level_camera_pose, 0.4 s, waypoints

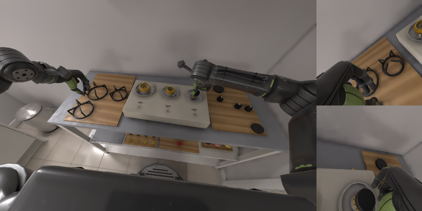R 213 430 413, -3 100 2, 72 1 70, 32, tips 16 15 109, 16 79 109, 6 45 64, -10 42 57, -22 42 52. L -339 350 342, 0 100 0, -10 0 -100, 13, tips 15 -33 124, 24 -61 125, 6 -61 125, -10 -40 66, -21 -39 59. Base. Camera 544, 0 80 59, 100 0 0
R553607353497600502572501570032t500500500i500500500m500500500r500500500l500500500 L415587335500600500490500400013t500500500i500500500m500500500r500500500l500500500 B500500500

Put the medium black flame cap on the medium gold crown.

R553598353497600503572501570032m500498509r500497507l500498505 Lr500500499l501500500
